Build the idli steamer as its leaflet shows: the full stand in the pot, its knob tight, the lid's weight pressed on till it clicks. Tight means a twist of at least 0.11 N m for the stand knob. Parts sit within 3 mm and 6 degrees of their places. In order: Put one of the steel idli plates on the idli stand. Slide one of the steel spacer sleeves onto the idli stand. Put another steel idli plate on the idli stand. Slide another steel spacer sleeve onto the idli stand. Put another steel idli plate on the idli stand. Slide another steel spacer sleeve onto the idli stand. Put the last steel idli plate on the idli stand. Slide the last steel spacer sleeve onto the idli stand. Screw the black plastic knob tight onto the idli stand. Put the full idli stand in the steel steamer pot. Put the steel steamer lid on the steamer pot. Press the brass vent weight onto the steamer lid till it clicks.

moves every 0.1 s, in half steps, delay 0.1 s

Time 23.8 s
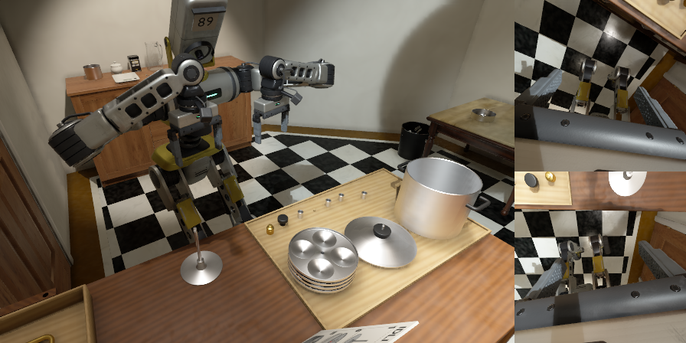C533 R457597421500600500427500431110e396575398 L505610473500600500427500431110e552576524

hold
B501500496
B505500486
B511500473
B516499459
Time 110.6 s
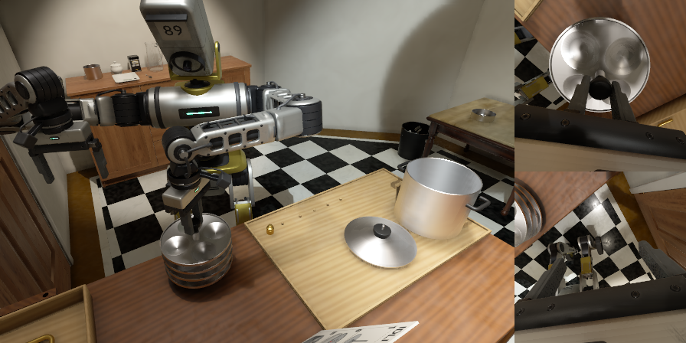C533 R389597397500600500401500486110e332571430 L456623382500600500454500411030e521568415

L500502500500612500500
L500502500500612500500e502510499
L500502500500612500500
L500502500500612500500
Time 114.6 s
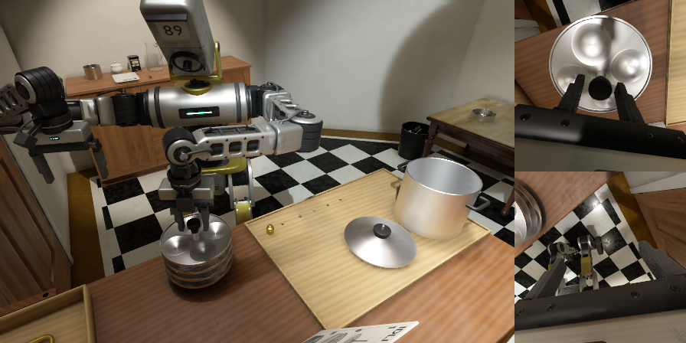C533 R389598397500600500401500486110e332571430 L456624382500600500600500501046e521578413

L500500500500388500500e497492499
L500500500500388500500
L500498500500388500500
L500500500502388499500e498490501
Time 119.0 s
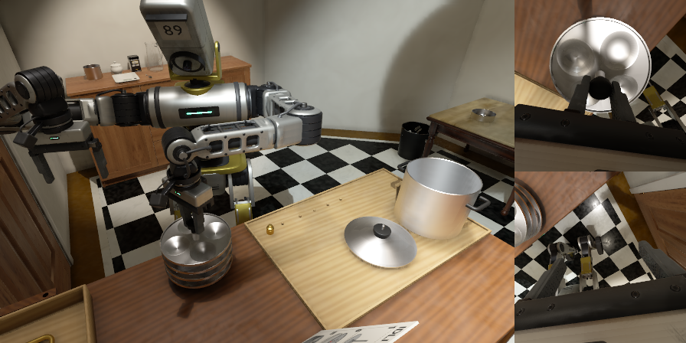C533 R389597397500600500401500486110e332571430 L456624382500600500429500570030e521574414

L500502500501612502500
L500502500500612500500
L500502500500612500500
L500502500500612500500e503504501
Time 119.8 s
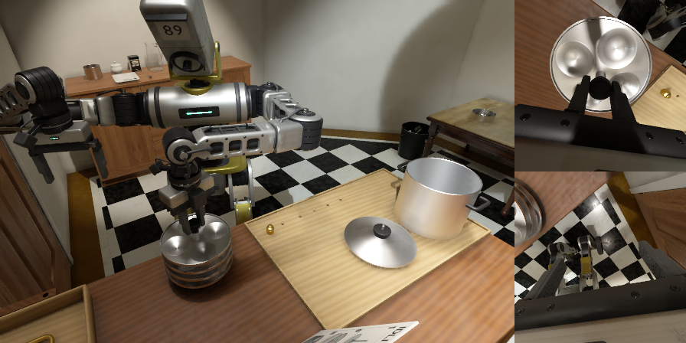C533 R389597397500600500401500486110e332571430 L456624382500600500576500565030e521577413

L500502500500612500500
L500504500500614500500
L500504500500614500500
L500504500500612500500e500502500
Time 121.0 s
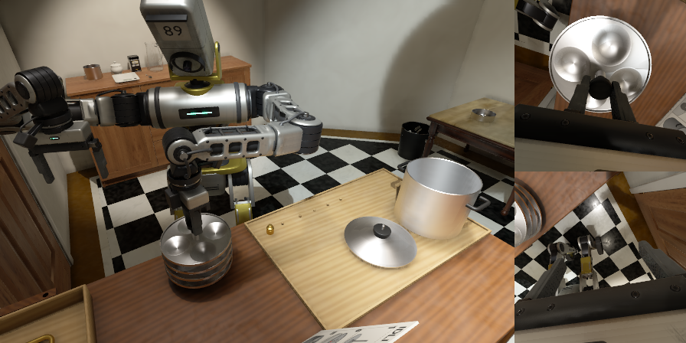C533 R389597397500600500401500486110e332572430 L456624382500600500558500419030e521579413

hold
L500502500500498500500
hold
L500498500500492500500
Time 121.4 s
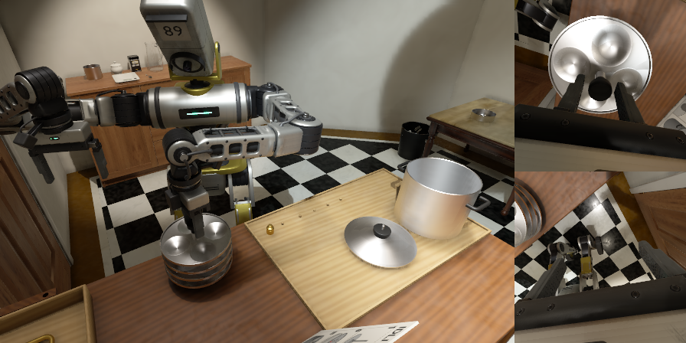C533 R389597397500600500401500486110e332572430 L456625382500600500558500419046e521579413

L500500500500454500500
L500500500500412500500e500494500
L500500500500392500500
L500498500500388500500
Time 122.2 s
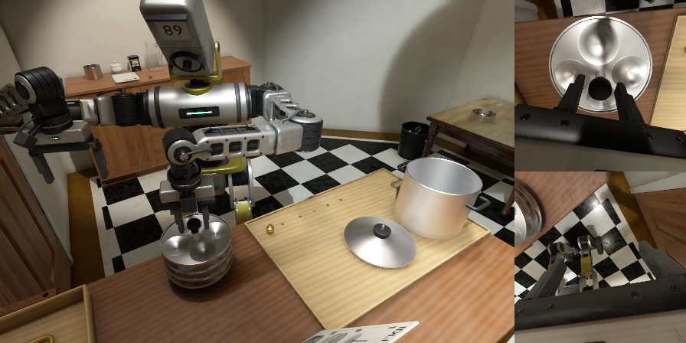C533 R389597397500600500401500486110e332571430 L456624382500600500595500531046e521577413

L500500500502388499500
L500498500500388500500
L500500500500388500500e497492499
L500500500500386500500
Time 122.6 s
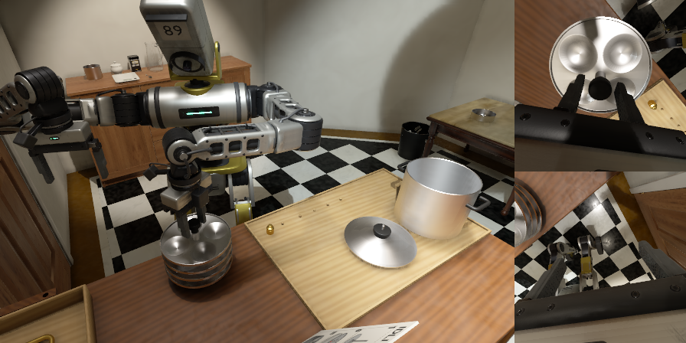C533 R389597397500600500401500486110e332571430 L456624382500600500542500591046e521577413

L500500500500386500500
L500500500500388500500e501492502
L500500500500388500500
L500498500500388500500
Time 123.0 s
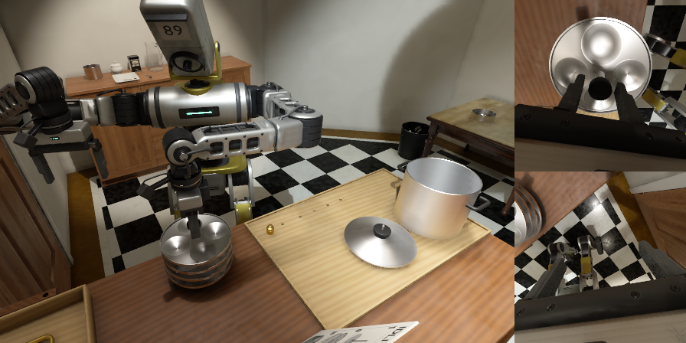C533 R389598397500600500401500486110e332571430 L456624382500600500460500592046e521575414

L500500500500388500500e501492502
L500500500500388500500
L500500500500388500500
L500500500501388502500e501490502
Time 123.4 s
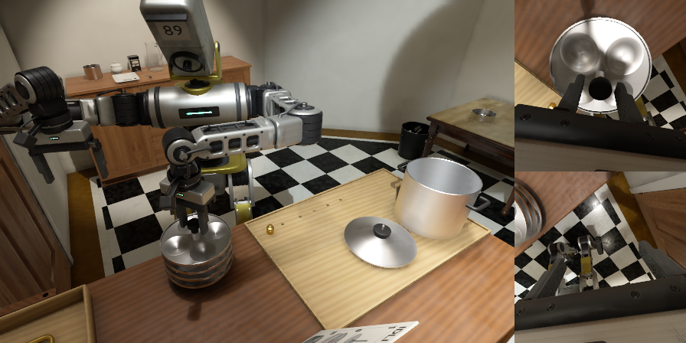C533 R389597397500600500401500486110e332571430 L456624382500600500406500533046e521573414

L500500500501388502500
L502500499500388500500
L500500500500388500500e498490501
L500498500500388500500
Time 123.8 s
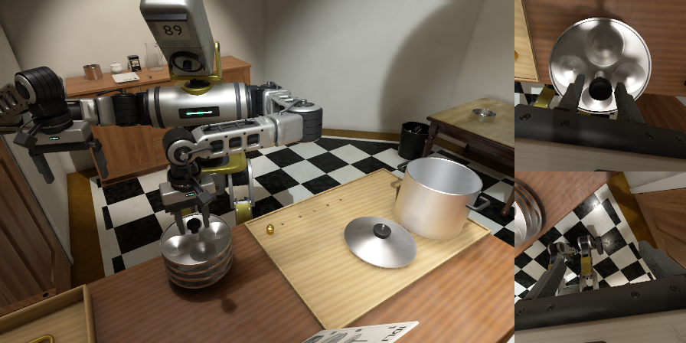C533 R389597397500600500401500486110e332571430 L456624382500600500412500452046e521572414

L500498500500388500500
L500500500500388500500e499486503
L500500500500388500500
L500500500500394500500
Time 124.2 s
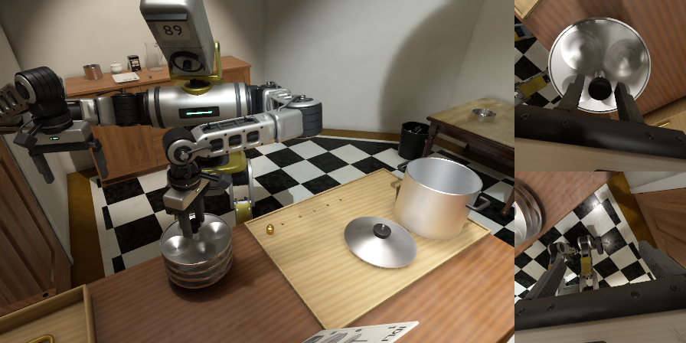C533 R389597397500600500401500486110e332571430 L456624382500600500466500406046e521569415

L500500500500434500500
L500500500500476500500
hold
hold
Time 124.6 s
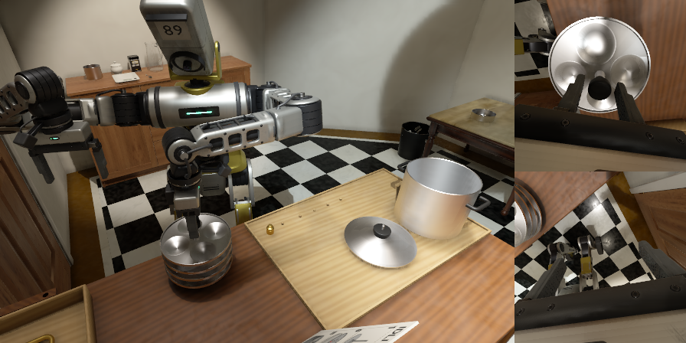C533 R389597397500600500401500486110e332571430 L456624382500600500516500401046e521568415

L500500500500500500460
L500500500500500500460
L500500500500500500460
L500500500500500500490
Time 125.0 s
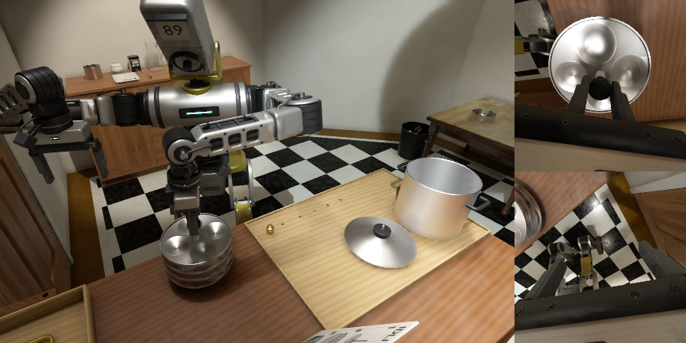C533 R389597397500600500401500486110e332571430 L456624382500600500516500401030e521568415

L500500500500508500490
L500500500500546500490
L500500500500588500500e499506498
L500500500500608500500
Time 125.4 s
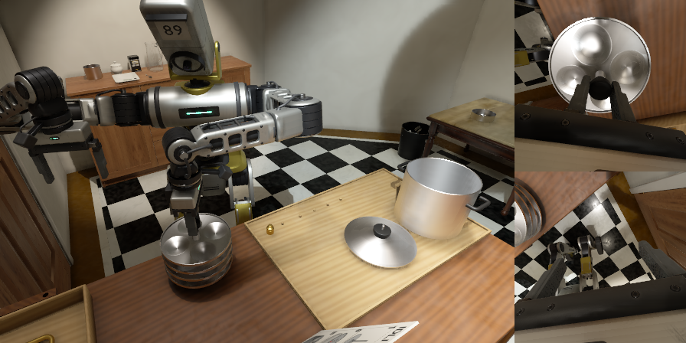C533 R389597397500600500401500486110e332571430 L456624382500600500502500400030e521569415

L500502500500612500500
L500502500500612500500e502508499
L500502500500612500500
L500502500500612500500
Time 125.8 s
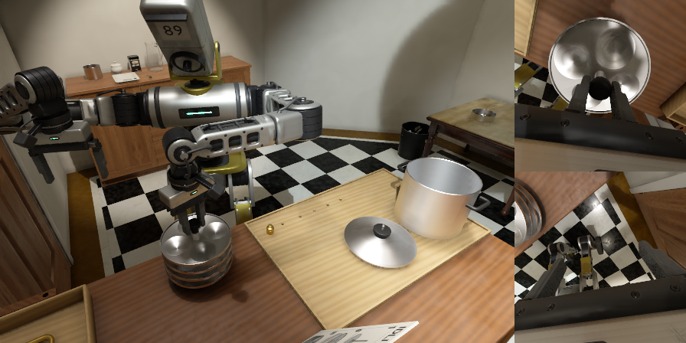C533 R389597397500600500401500486110e332571430 L456624382500600500422500437030e521571414

L500502500500612500500
L500502500500614500500e502510499
L500502500500614500500
L500502500500612500500
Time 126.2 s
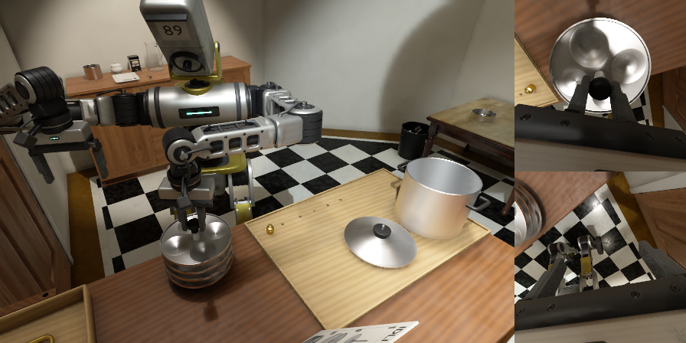C533 R389597397500600500401500486110e332571430 L456624382500600500401500516030e521573414

L500502500500612500500e500502500
L501502502500612500500
L501502502500612500500
L502502499500612500500
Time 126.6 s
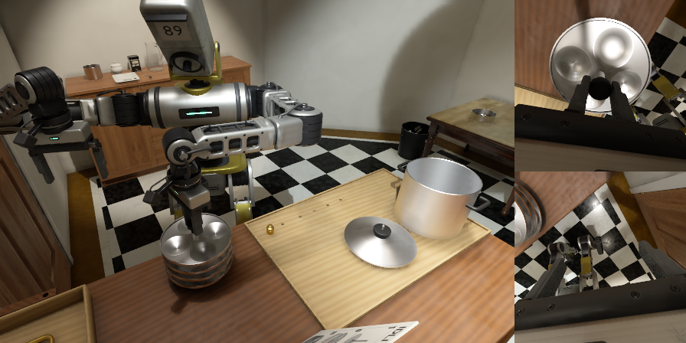C533 R389598397500600500401500486110e332572430 L456624382500600500445500583030e521574414

L502502499500612500500
L502502499500612500500e503504501
L502502499500612500500
L502502499500612500500
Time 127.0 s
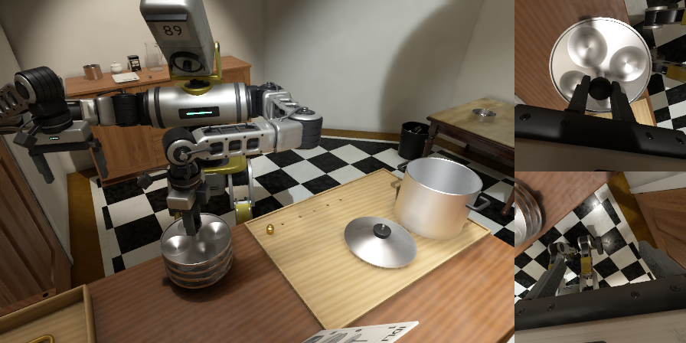C533 R389597397500600500401500486110e332571430 L456624382500600500524500597030e521576414

L502502499500612500500
L502502499500612500500e500502500
L500504500500614500500
L502504499500612500500
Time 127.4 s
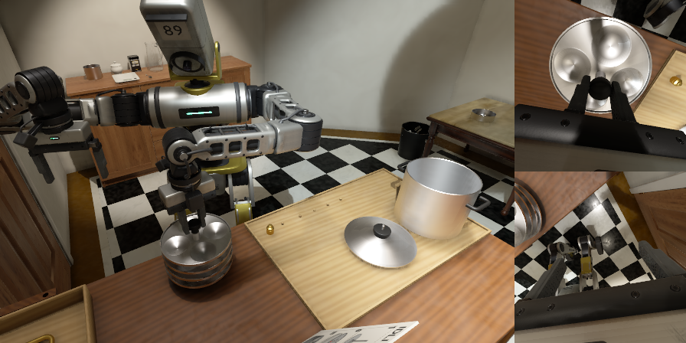C533 R389597397500600500401500486110e332571430 L456624382500600500588500547030e521577413

L502504499500612500500e503504501
L499504498500612500500
L499504498500612500500
L499504498500612500500
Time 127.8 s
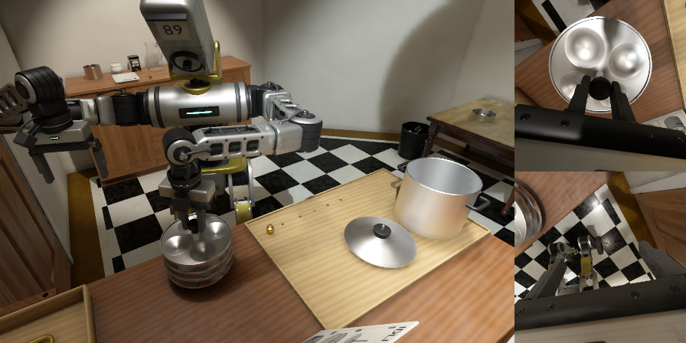C533 R389597397500600500401500486110e332571430 L456624382500600500594500467030e521578413

L499504498500606500500e500502500
L499504498500568500500
hold
hold
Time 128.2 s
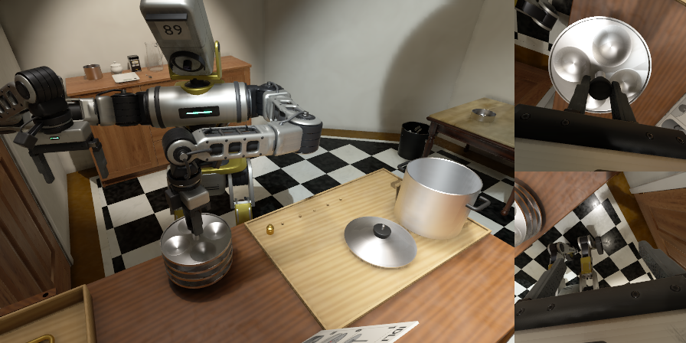C533 R389597397500600500401500486110e332571430 L456624382500600500559500419030e521578413

hold
L499504498500500500516
hold
hold
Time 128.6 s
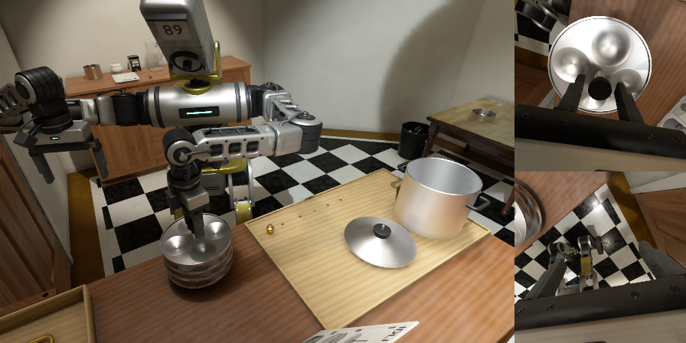C533 R389597397500600500401500486110e332571430 L456625382500600500558500419046e521579413

hold
L500498500500474500500
L500498500500430500500
L500500500500400500500
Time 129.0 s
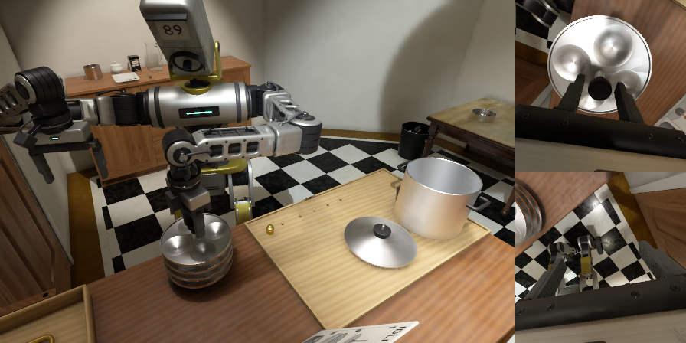C533 R389597397500600500401500486110e332571430 L456625382500600500569500428046e520579413

L500500500500390500500e504492502
L500500500500388500500
L500500500500388500500
L500500500500388500500
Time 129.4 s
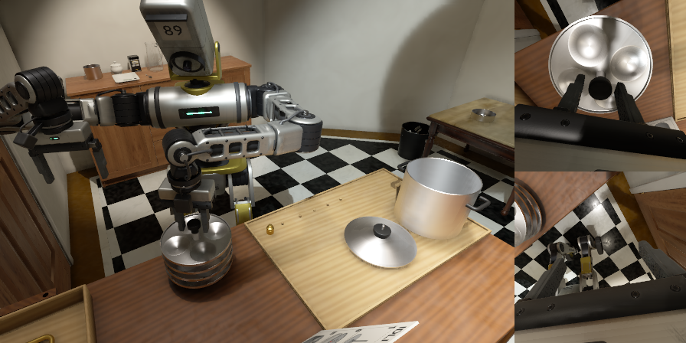C533 R389597397500600500401500486110e332571430 L456625382500600500600500500046e521578413

L500500500500388500500e504492502
L501500502500388500500
L500498500499386498500
L500500500500388500500
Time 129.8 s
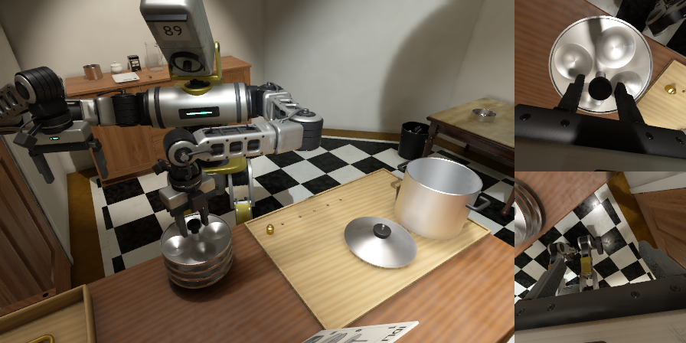C533 R389597397500600500401500486110e332572430 L456625382500600500567500574046e521577413

L500500500500388500500e497492499
L500500500500388500500
L498500501500388500500
L498500501500388500500e498490501
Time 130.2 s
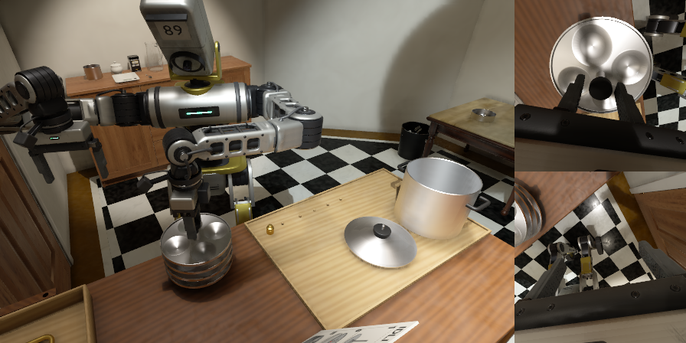C533 R389597397500600500401500486110e332571430 L456624382500600500491500600046e521576414

L500500500500388500500
L500498500500388500500
L500500500501388502500
L500500500501388502500e501490502
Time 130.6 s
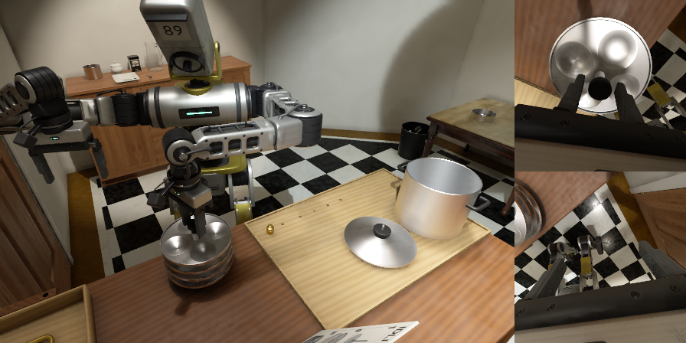C533 R389597397500600500401500486110e332571430 L456624382500600500420500561046e521574414

L500500500500388500500
L502500499500388500500
L500500500500388500500
L500500500500386500500e498490501
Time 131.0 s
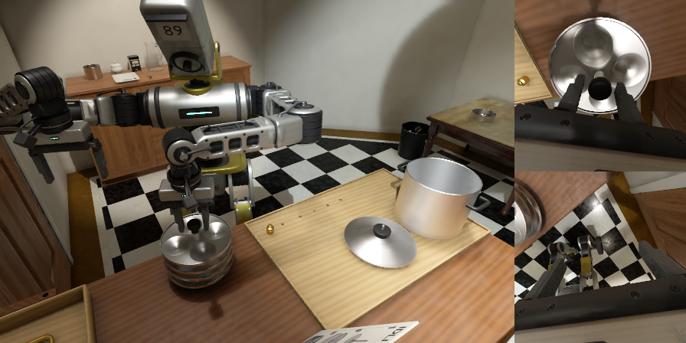C533 R389597397500600500401500486110e332571430 L456624382500600500402500482046e521573414

L500500500500388500500
L500500500500388500500e499486503
L500500500500388500500
L500498500500388500500
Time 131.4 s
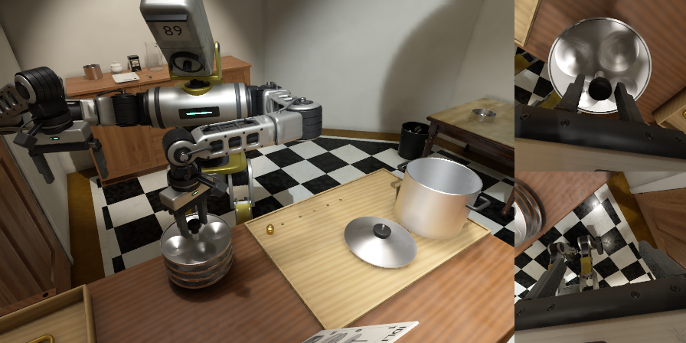C533 R389598397500600500401500486110e332572430 L456625382500600500447500415046e521571414

L500498500500388500500e499486503
L500500500500412500500
L500500500500456500500
hold
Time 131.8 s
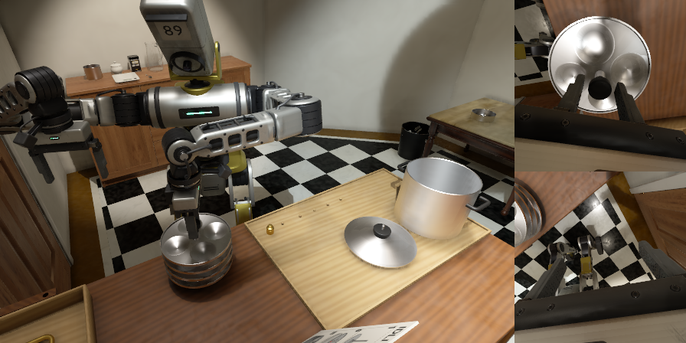C533 R389597397500600500401500486110e332571430 L456624382500600500514500401046e520568415

L500500500
hold
L500500500500500500460
L500500500500500500460
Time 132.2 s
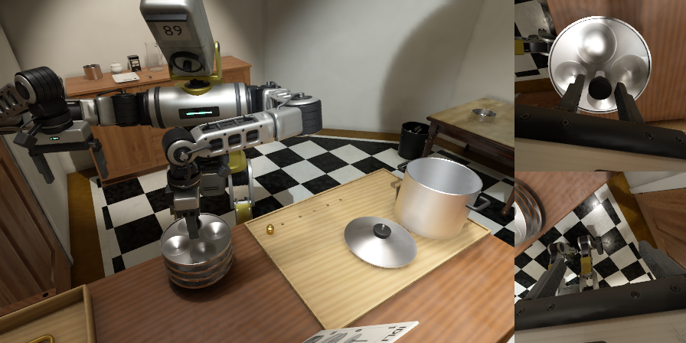C533 R389597397500600500401500486110e332571430 L456624382500600500515500401044e520568415

L500500500500500500469
hold
L500502500
L500504500
L500504500500524500500
L500506500500566500500
L500506500500596500500
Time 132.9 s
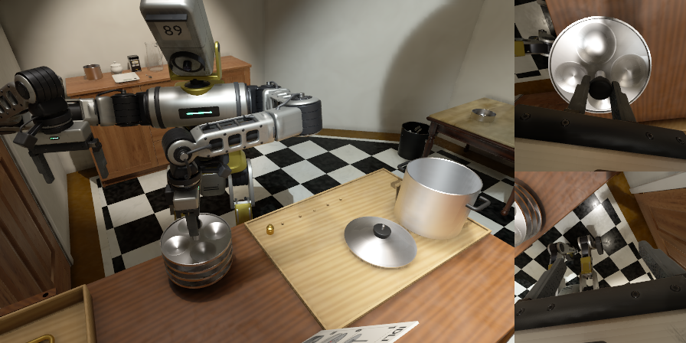C533 R389597397500600500401500486110e332571430 L456624382500600500509500400030e520568415

L500506500500606500500e502508499
L500506500500608500500
L500506500500608500500
L500506500500608500500
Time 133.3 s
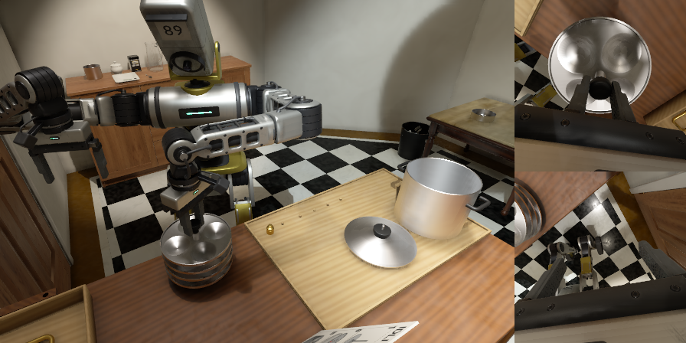C533 R389597397500600500401500486110e332571430 L456624382500600500440500420030e521570414

L500506500500608500500e502510499
L500506500501608502500
L500506500501608502500
L500506500500608500500e502508499
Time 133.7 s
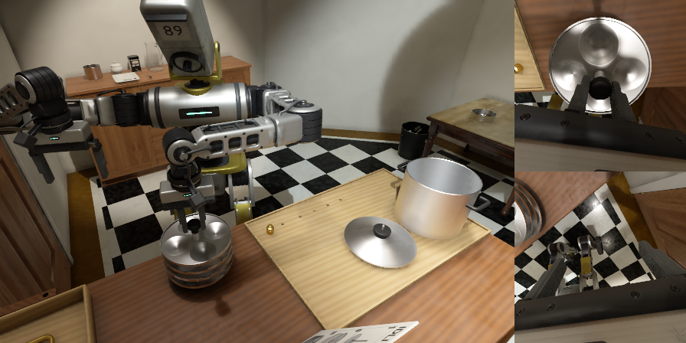C533 R389597397500600500401500486110e332572430 L456624382500600500401500486030e521573414

L500506500500608500500
L500508500500608500500
L500508500500608500500
L500508500500608500500e499508498
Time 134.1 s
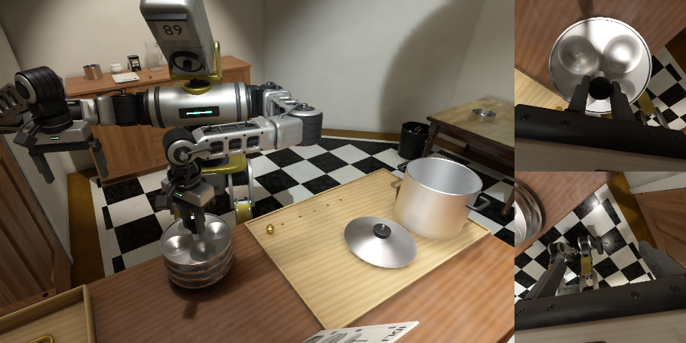C533 R389597397500600500401500486110e332571430 L456624382500600500420500560030e521574414

L500508500500608500500e503504501
L500508500500610500500e499508498
L500508500500610500500e499510498
L500508500500586500500e499510498
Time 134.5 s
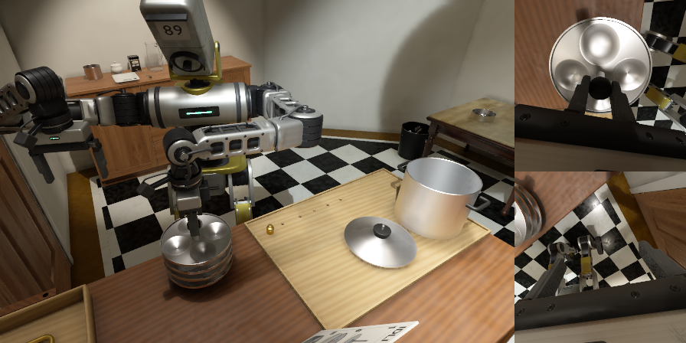C533 R389597397500600500401500486110e332571430 L456624382500600500486500599030e521575414

L500508500501544497500e497502499
L500508500502514499500e497500499
Le500502500
hold
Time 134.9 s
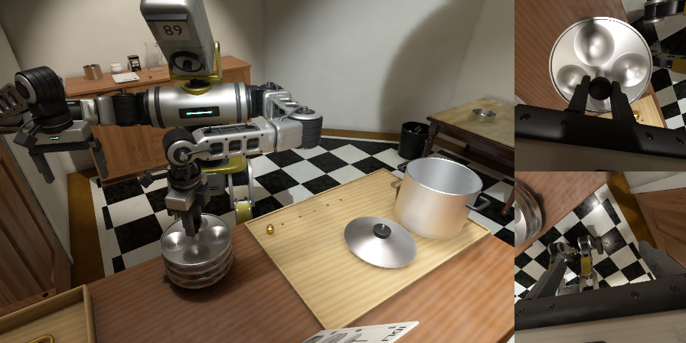C533 R389597397500600500401500486110e332571430 L456625382500600500524500597030e521576414

R500496500 L501504502
R500486500e500484500 L501492502e500490500
R502472499e498468501 L501476502e499474498
R500458500e500454500 L500454500e497456499
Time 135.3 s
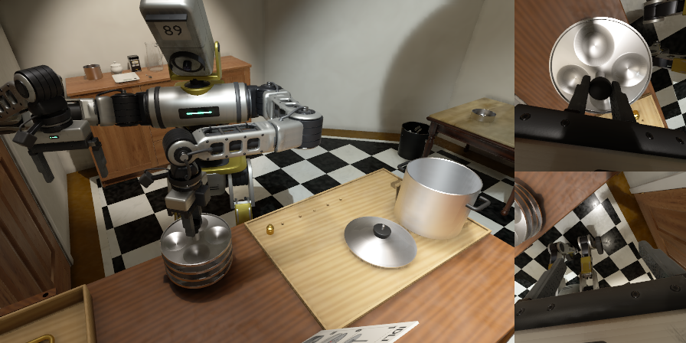C533 R389596397500600500401500486110e332570430 L456624382500600500524500597030e521575414

R498448501e502452499 L498440501e498448501
R498448501e502454499 L498438501e498448501
R501454502e502456499 L500442500e498452501
R501458502e502460499 L500450500e500456500
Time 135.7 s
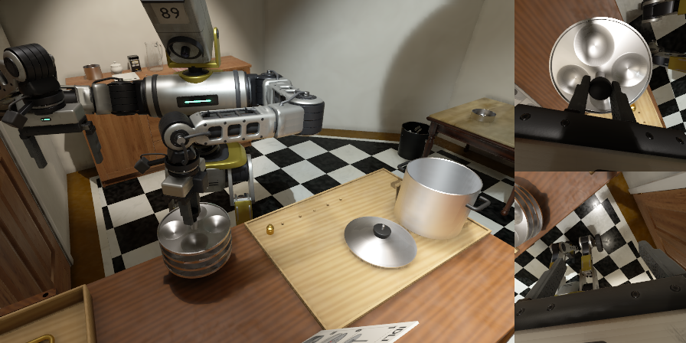C533 R389586397500600500401500486110e333561430 L456614382500600501525499597030e521566414

R500462500e500462500 L500456500e500460500
R500464500e500462500 L500460500e500460500
R500462500e500462500 L500458500e500460500
R498464501e500464500 L500458500e500460500
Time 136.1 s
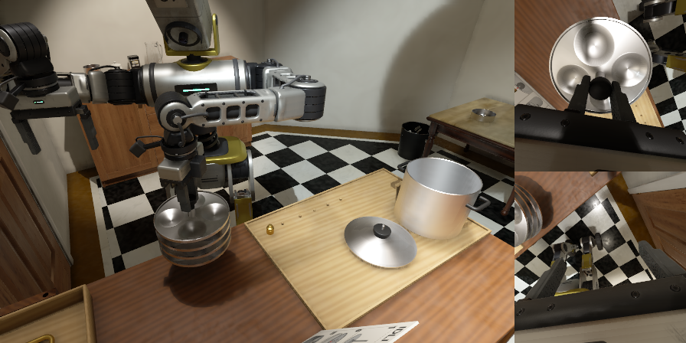C533 R389577397500600500401500486110e333552430 L456605382500600501525499597030e521557414

R498466501e498464501 L500462500e500462500
R501476502e497468502 L500472500e500466500
R501490502e497484502
Re500496500
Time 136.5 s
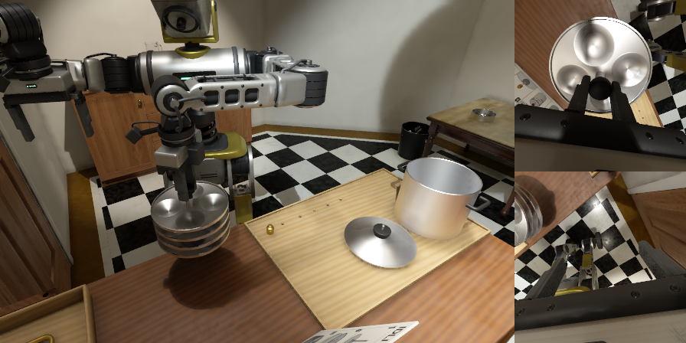C533 R389570397500600500401500486110e333544430 L456598382500600500525500597030e521549414

hold
R500498500
hold
hold
L527490508500488500500
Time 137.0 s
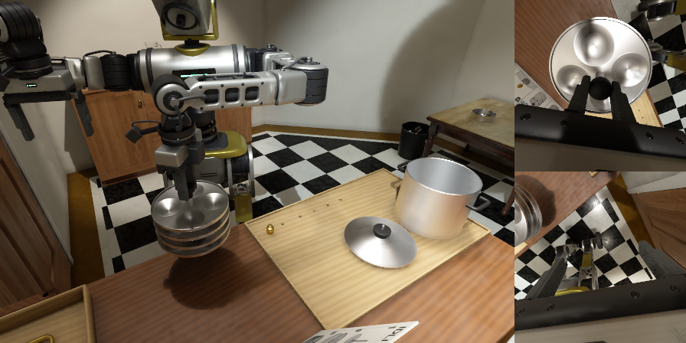C533 R389570397500600500401500486110e332544430 L456598382500600501525500597030e521549414

L556484515500476500500
L578480520500468500500
L584478521499464498500
L587478521499462498500
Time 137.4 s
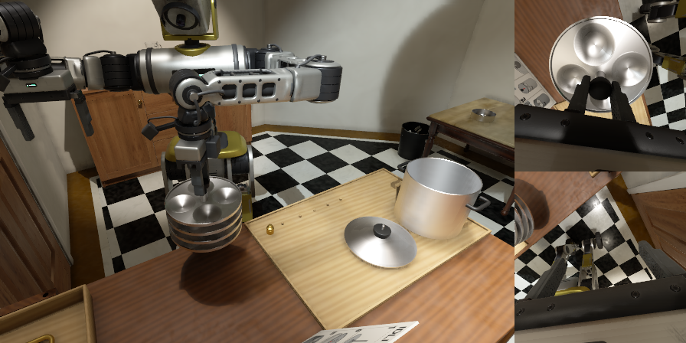C533 R390570397500600500401500486110e332544430 L466596385499600500510500600030e531548417

L587478521500462500500
L588478523501460502500e573492548
L588478523500460500500e568490551
L585478523500462500500e562490553
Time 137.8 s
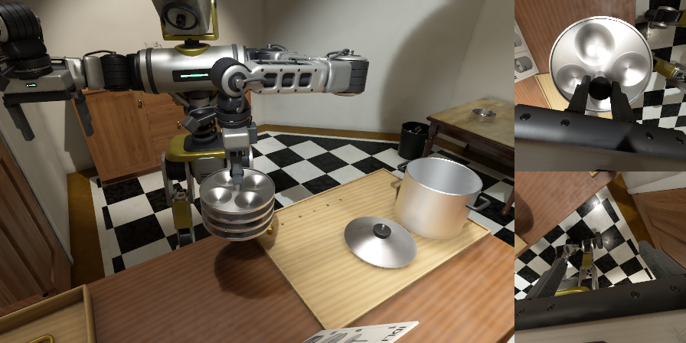C533 R389570397500600500401500486110e332544430 L485592389499600500481500598030e547547426

L585478523500462500500e559494556
L587480521500462500500e556498559
L588480523502462499500e554500563
L587478521500462500500e547500563
